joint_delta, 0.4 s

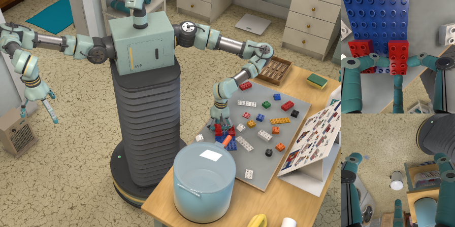R joints 7 114 8 109 -102 118 71, 321 -477 339, 0 0 -100, 0 100 0, 142, tips 0 -82 147, 71 41 147, -71 41 147. L joints 72 63 -92 130 -138 94 -35, 364 278 33, 5 -3 -100, 26 -97 4, 33, tips 0 26 133, 22 -13 132, -19 -11 131. Torso joints 405. Base. Camera 1474 -262 1426, -66 18 -73, 28 96 -1

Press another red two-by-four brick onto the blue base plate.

R499500501500500500500500 L496499499497498496501485t500493496i492510494m502502499 B500500500
